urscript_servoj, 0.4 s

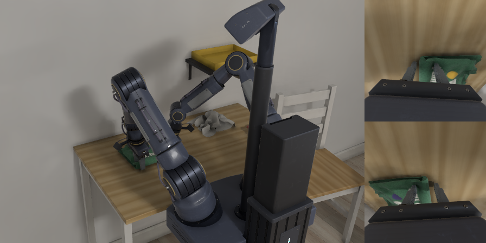R joints -17 53 14 97 -42 34 -29, 478 47 24, 15 21 -97, -99 4 -15, 46. L joints -2 37 0 108 -26 29 -67, 480 164 24, 15 -14 -98, 99 2 15, 46. Torso joints 436. Base. Camera -840 767 985, 75 -46 -47, -52 -86 2
servoj([-0.2959, 0.9198, 0.2423, 1.6891, -0.7363, 0.5905, -0.5126]) # right
rq_move(148) # right
servoj([-0.0293, 0.6520, 0.0020, 1.8799, -0.4527, 0.5010, -1.1688]) # left
rq_move(149) # left
set_torso([0.436])
set_base([0.000, 0.000, 0.0000])

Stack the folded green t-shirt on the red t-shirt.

servoj([-0.2971, 0.9291, 0.2389, 1.6835, -0.7389, 0.5868, -0.5109]) # right
servoj([-0.0295, 0.6593, -0.0008, 1.8798, -0.4553, 0.4944, -1.1667]) # left
set_base([0.000, 0.000, -0.0001])
